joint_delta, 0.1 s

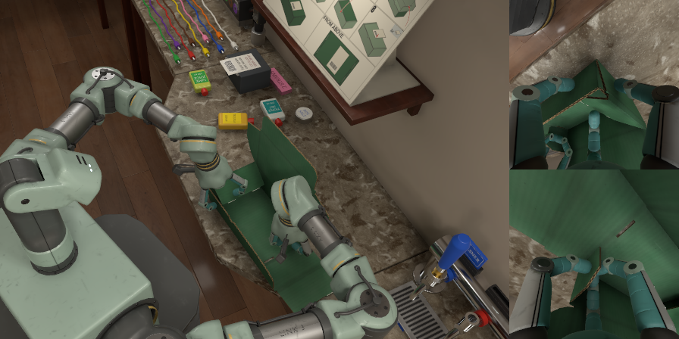R joints 80 31 -87 107 -142 107 134, 502 -117 29, 16 0 -99, 4 100 0, 0, tips 0 -13 130, 2 3 133, -8 2 133. L joints 81 35 -87 119 -142 101 122, 473 101 45, 24 -11 -96, 37 93 -2, 60, tips 0 40 141, 35 -20 141, -30 -17 135. Torso joints 315. Base. Camera -51 -444 1075, 48 41 -77, 71 -70 7

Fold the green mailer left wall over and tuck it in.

R491499497496500496500513t500516490i479486475m524488476 L486516490500491471467496t500499500i498501500m503501497
